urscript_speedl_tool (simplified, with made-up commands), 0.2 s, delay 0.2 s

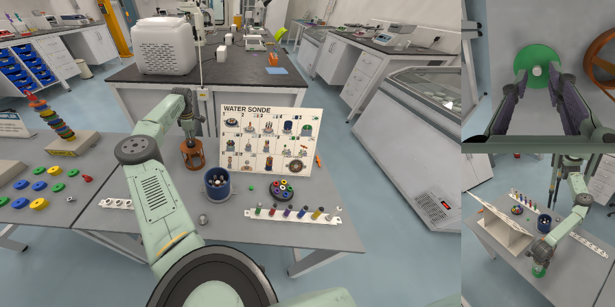R -207 536 637, 0 100 0, 10 0 -100, 32. Base. Camera 581, 0 71 71, 100 0 0

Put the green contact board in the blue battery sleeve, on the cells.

speedl(in_tool([0.000, -0.004, 0.048, 0.00, 0.00, 0.00]), a=5)
rq_move(187)
set_base([0.000, 0.000, 0.00])
